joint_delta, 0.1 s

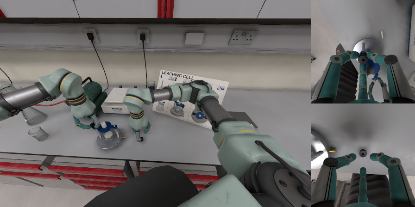R joints 83 29 -87 114 -133 113 12, 432 -91 64, 0 0 -100, -80 -60 0, 39, tips 0 -28 147, 24 14 147, -24 14 146. L joints 96 27 -92 90 -121 111 10, 534 118 134, 0 0 -100, 96 -29 0, 23, tips 0 19 147, 17 -10 146, -17 -10 146. Torso joints 405. Base. Head -24 40. Camera 105 -35 551, 70 -31 -65, -41 -91 0

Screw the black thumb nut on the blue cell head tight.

R500500500500500500500499t500499500i500500500m501500500 L501500498501502499490484t500494497i494504497m506504497 B500500500
